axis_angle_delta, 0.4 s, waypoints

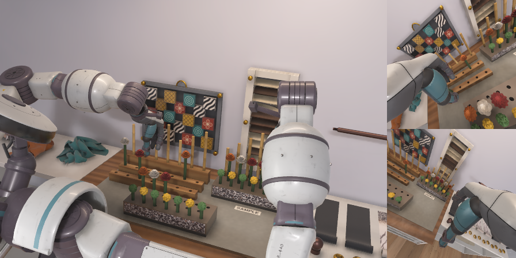R 488 -627 370, 0 0 -100, 100 0 0, 119, tips 21 -14 152, 30 130 154, 6 130 155. L 669 -133 233, 0 5 -100, -100 1 0, 44, tips 22 -26 153, 33 -89 155, 9 -91 155. Base. Camera -540 -725 860, 87 31 -38, 36 -93 5

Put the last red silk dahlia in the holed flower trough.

right position: 0.0 0.0 0.0
left position: 6.9 8.4 -0.2; rotation: -1.00 -0.02 -0.01 2.5; gripper: 4.4; thumb: 0.0 0.0 0.0; index: 0.0 0.0 0.0; middle: 0.0 0.0 0.0
base: 0.0 0.0 0.0
